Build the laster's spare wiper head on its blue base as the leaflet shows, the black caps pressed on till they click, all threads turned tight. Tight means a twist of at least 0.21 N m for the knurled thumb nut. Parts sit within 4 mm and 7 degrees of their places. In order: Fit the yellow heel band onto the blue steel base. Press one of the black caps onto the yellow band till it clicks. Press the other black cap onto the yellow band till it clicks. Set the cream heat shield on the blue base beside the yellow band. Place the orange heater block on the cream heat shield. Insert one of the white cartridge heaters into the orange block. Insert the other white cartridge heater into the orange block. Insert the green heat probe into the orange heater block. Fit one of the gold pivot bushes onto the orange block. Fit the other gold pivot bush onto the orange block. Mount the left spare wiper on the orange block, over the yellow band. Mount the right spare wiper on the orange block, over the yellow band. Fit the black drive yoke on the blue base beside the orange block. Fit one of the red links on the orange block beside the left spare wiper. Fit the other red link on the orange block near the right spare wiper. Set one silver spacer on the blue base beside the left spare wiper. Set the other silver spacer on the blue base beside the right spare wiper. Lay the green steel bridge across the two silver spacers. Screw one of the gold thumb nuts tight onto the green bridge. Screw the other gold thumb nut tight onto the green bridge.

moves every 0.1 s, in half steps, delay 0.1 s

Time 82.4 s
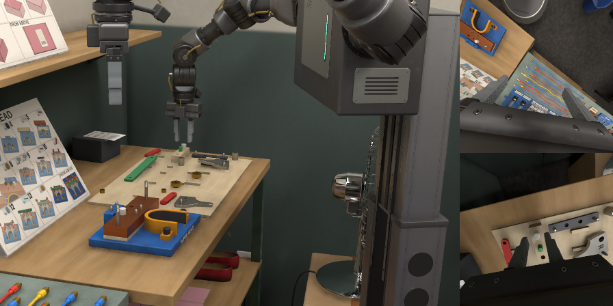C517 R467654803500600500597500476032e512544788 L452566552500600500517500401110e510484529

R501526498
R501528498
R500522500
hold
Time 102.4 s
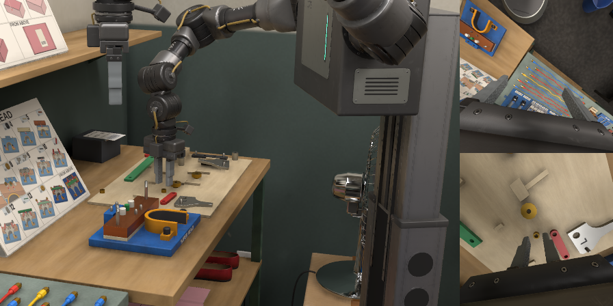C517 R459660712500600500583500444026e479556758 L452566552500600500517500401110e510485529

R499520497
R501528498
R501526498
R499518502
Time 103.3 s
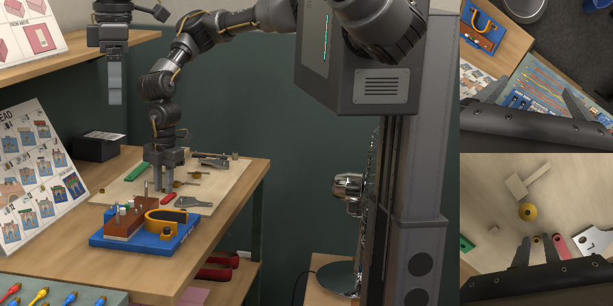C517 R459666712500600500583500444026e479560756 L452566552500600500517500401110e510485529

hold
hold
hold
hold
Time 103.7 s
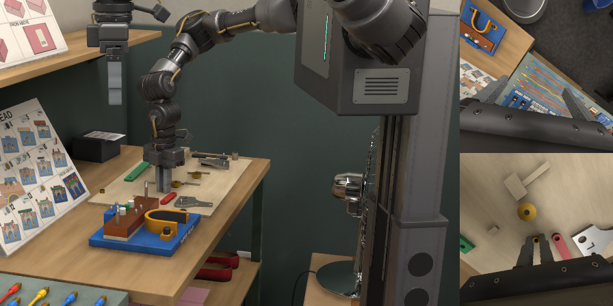C517 R459666711500600500582500443013e479560756 L452566552500600500517500401110e510485529

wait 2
R500478500
R500454496e496466510
R497428479500502500500
R495414456500504500500
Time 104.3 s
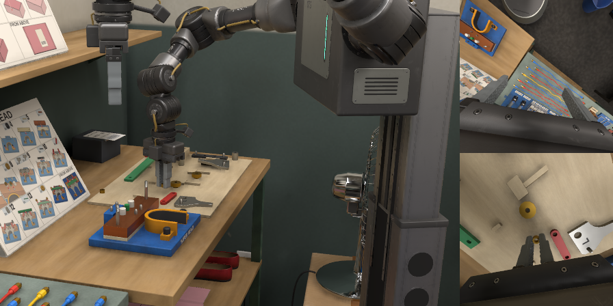C517 R459660711500600500582500443013e479557757 L452566552500600500517500401110e510485529

R489414424500506500500
R485428400501506498500
R484446380501506498500
R482460377501508498500e447484393
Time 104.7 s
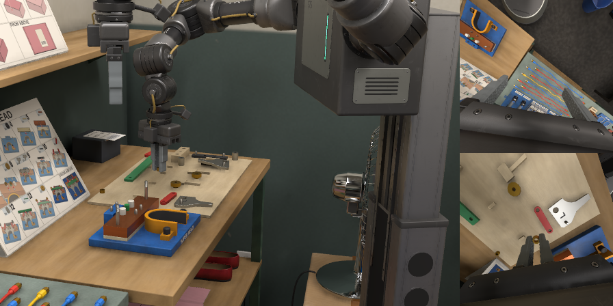C517 R457644695500600500580500440013e472550750 L452566552500600500517500401110e510485529

R484468373500508500500e449468382
R482470372500508500500e457466378
R484472373500508500500e467474377
R484474373498508499500e475472372
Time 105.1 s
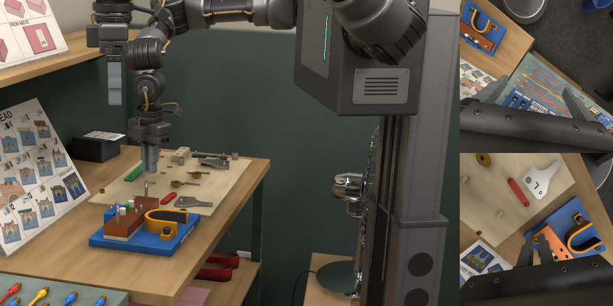C517 R453638671500600501577500436013e462545728 L452566552500600500517500401110e510485529

R484486373499508502500e485474374
R482502379499508502500e495492378
R487536401
R492564435500504500500
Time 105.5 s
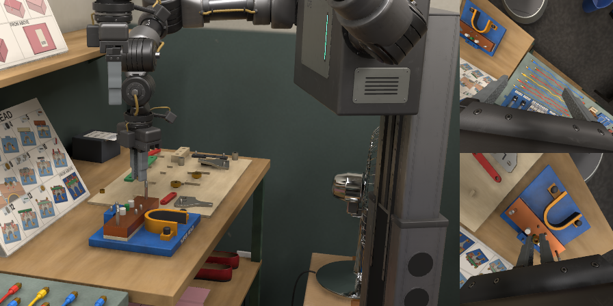C517 R450636646500600500573500432013e459541703 L452566551500600500517500401110e510484529

R495568471
R498552489499502502500
R500528500
R501510503
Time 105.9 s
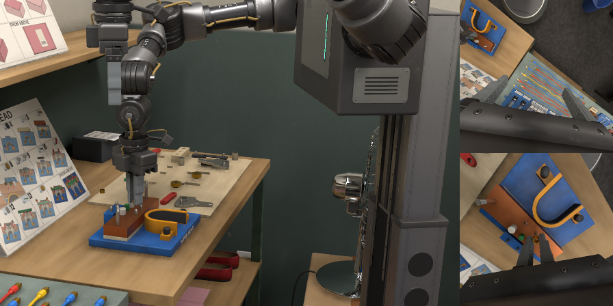C517 R449648640500600500572500430013e461549692 L452566552500600500517500401110e510484529

hold
hold
hold
R500502500
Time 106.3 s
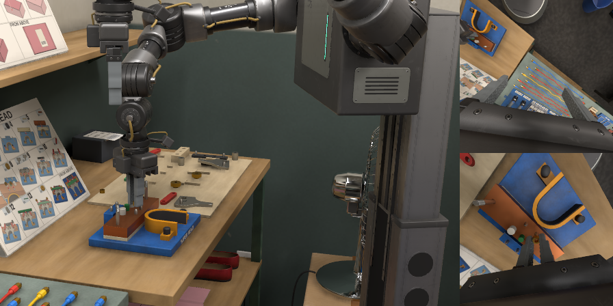C517 R449649640500600500572500430013e461550692 L452566551500600500517500401110e510484529

R502506501
R502510501
R502512501
R500512500
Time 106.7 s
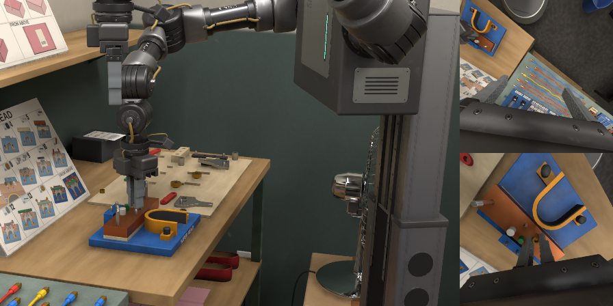C517 R449650640500600500572500430013e461551692 L452566552500600500517500401110e510484529

R500512500
R500512500
R500512500
R502510501
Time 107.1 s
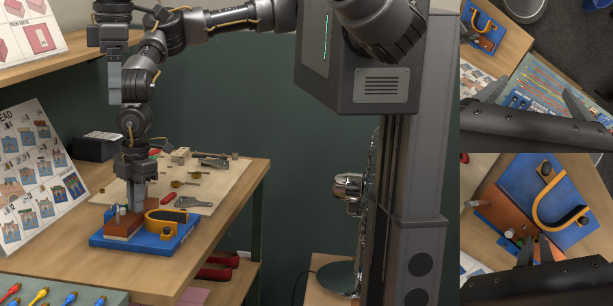C517 R449653640500600500572500430013e461553691 L452566552500600500517500401110e510484529

R500510500
R500508500
hold
hold
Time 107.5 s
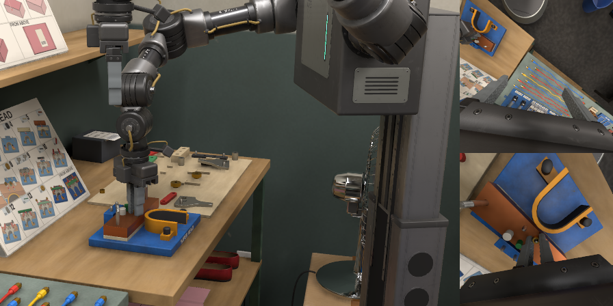C517 R449654640500600500572500430013e462554691 L452566552500600500517500401110e510484529

R500500500500502500511
hold
hold
hold
hold
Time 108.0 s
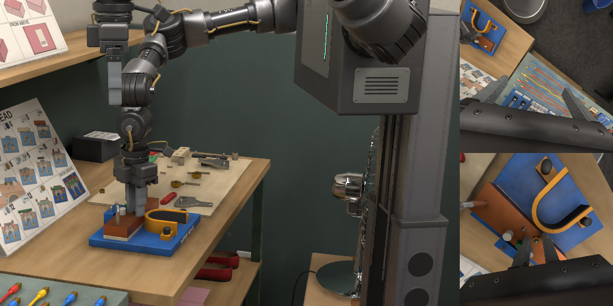C517 R449654640500600500571500430024e462555691 L452566552500600500517500401110e510484529

hold
R502474501
R497450508500504500500
R481440538501516503500
R467454574501530506500
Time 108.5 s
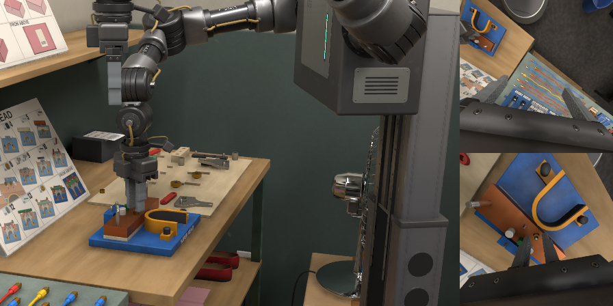C517 R449650640500600500571500429024e461552692 L452566551500600500517500401110e510484529

R453478603500542507500
R446502618501550510506
R443516623500554512500
R442520620499556513500e511508590
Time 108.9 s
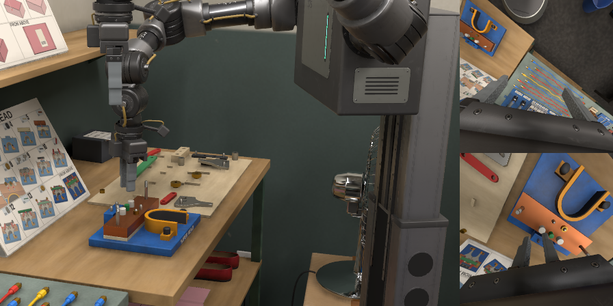C517 R441644658495600501550504414024e460549709 L452566552500600500517500401110e510484529

R442520620497558512500
R442516620496556514500
R444516621496554517500
R444518621495552518500
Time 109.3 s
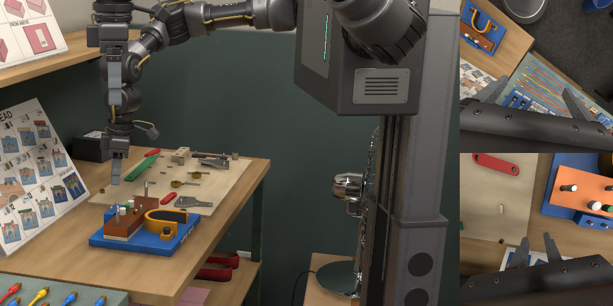C517 R429648682487599503513505401030e463551727 L452566551500600500517500401110e510485529

R450526608495544516500e526512564
R457534593494536513500
R474544559497524505500
R488544526497514498500
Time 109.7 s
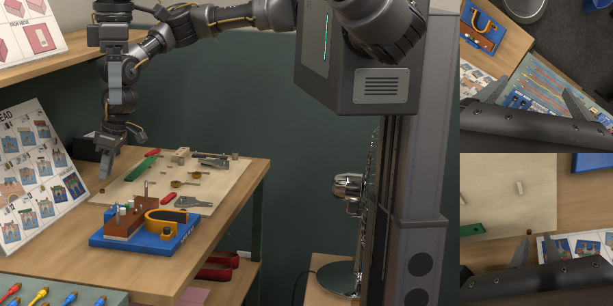C517 R419653704478597505481501402030e468554740 L452566552500600500517500401110e510485529

R497530505
hold
hold
hold
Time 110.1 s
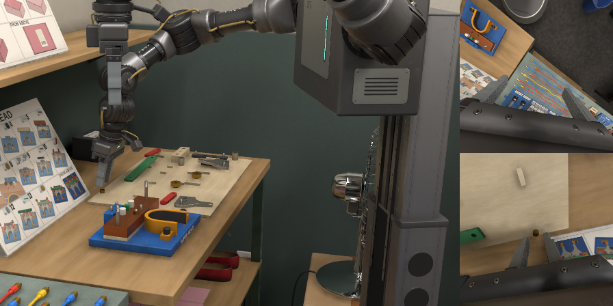C517 R417659707480598505475500403030e469558740 L452566551500600500517500401110e510485529

hold
R500504500500500493500
R497510501497500486500
R498512499496500481500
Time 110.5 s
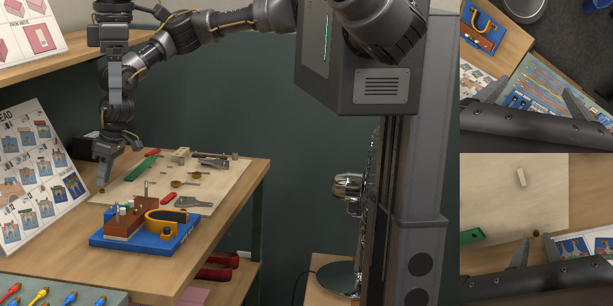C517 R418660707481598505475500403030e469558739 L452566552500600500517500401110e510485529

R500512500495500478500
R500516500495500478500
R500520500495500482500
R500520500498500489500
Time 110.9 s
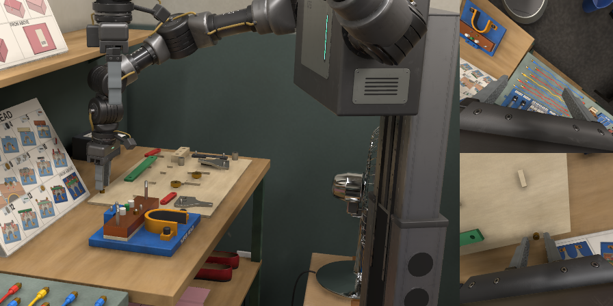C517 R417662707495600501475500403030e466560731 L452566552500600500517500401110e510485529

R500514500
R502508501
R502502501500500500500
R500500500
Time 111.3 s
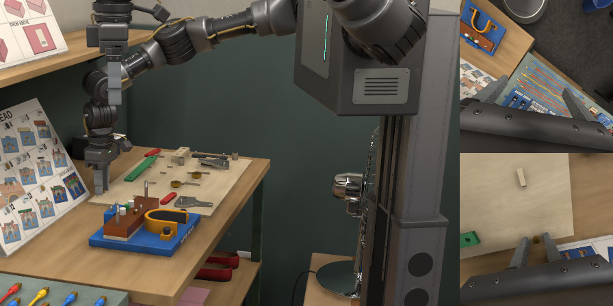C517 R417665707500600500475500403030e466563726 L452566552500600500517500401110e510485529

R500500500500500500470
hold
R500500500
hold
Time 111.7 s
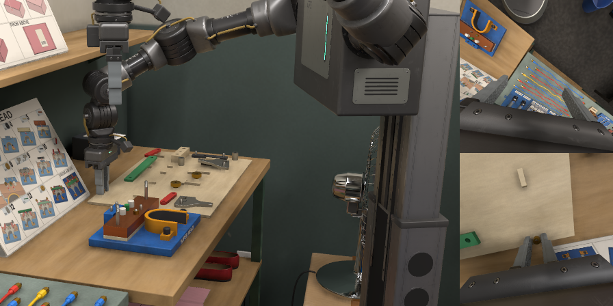C517 R417666707500600500475500403013e466563726 L452566552500600500517500401110e510485529

hold
hold
R501482498504496517500
R504460493509492534500
R517438473508482531500
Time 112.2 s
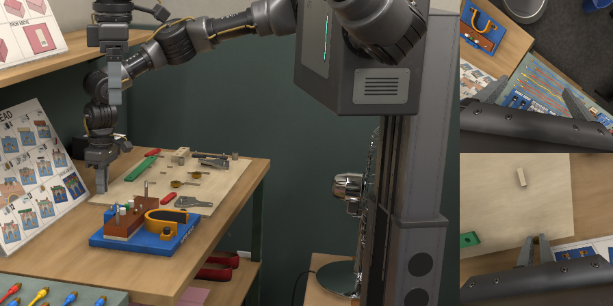C517 R417665707497600501476501403013e466563728 L452566551500600500517500401110e510485529

R534434446506472513500
R547446416506462499500
R556464398505454492500
R561476390506446487500
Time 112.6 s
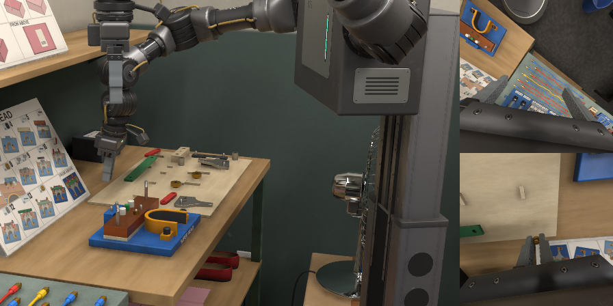C517 R423653698483598504493503400013e467555737 L452565552500600500517500401110e510485529

R563478391505442484500e476482430
R565476392502442482500e476478423
R566476393502442482500e480480420
R565476392501444484500e483484418
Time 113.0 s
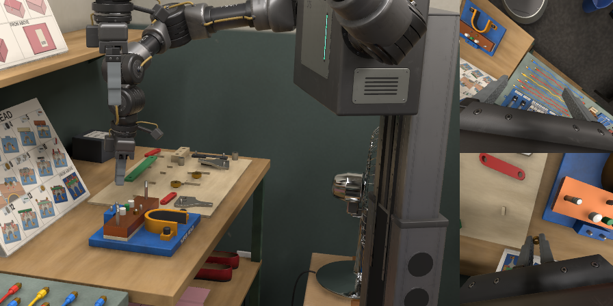C517 R435648676491600502531505405013e463552725 L452566552500600500517500401110e510484529

R562478392499448487500e488490419
R556488401498456492500e492494424
R549500415499464494500
R533518445499476497500
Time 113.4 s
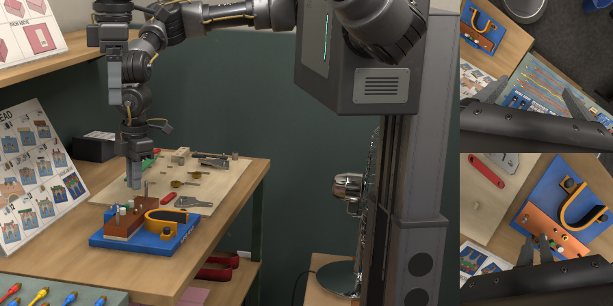C517 R447644656499600500563501422013e460549709 L452566551500600500517500401110e510485529

R516528475500486500500
R505526496
hold
hold
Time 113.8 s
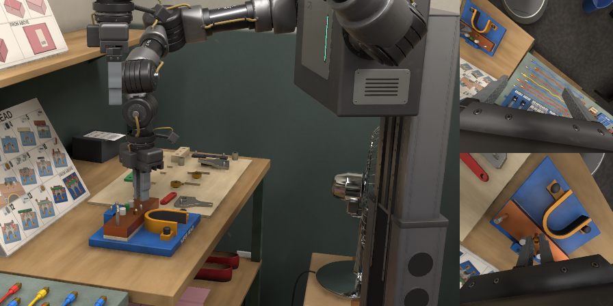C517 R451649648500600500572500430013e460553701 L452566551500600500517500401110e510485529

hold
hold
R501502498
R501506498
